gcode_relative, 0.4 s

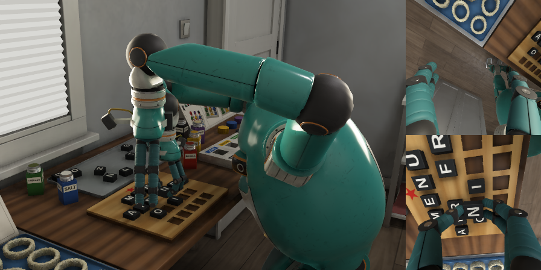R 367 60 73, 0 0 -100, -83 56 0, 31, tips 0 -25 145, 12 24 147, -12 24 146. L 372 403 257, 0 0 -100, 0 -100 0, 126, tips 0 75 145, 12 -74 147, -12 -74 147. Base. Camera 293 1153 606, -2 -95 -32, -100 2 2

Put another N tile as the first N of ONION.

T1 G91 G1 X-8.1 Y5.3 Z-18.7 A0.2 B0.0 C2.6 S16.4
